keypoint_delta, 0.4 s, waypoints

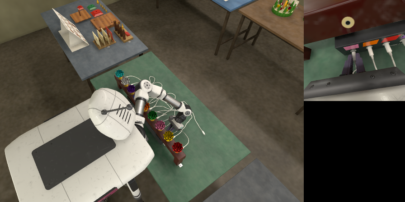R 92 1406 691, -57 72 -39, -56 0 83, 10. Base. Camera 2248, -2 82 57, 100 2 0

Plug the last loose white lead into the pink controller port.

R487501491491498507503498490 B500500500
